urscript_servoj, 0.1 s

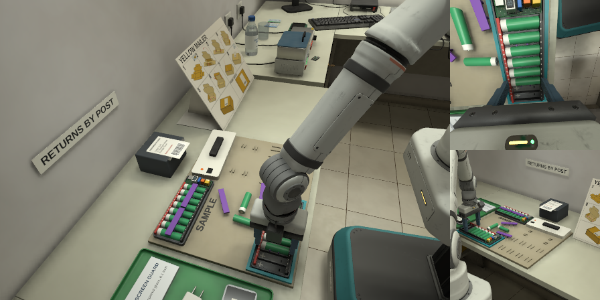R joints -33 42 103 -1 35 130, 513 295 795, 0 0 -100, -99 11 0, 69. Torso joints 456. Base. Camera 515 664 1408, 20 -72 -66, -97 -23 -5
servoj([-0.5800, 0.7326, 1.7912, -0.0088, 0.6187, 2.2676])
rq_move(96)
set_torso([0.456])
set_base([0.000, 0.000, 0.0000])

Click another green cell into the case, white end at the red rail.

servoj([-0.5799, 0.7268, 1.7911, -0.0086, 0.6254, 2.2674])
rq_move(140)
